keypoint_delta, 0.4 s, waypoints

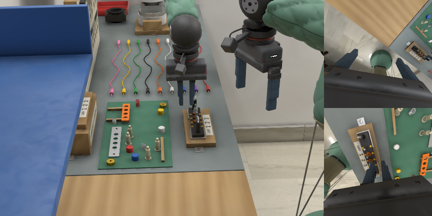R 52 701 1370, 1 100 0, -100 1 -2, 18. L 190 524 1052, 0 100 0, -41 0 91, 110. Camera 790, -1 47 88, 100 2 0

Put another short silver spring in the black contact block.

R383545392502500500493500500 L499501499500500500500501500
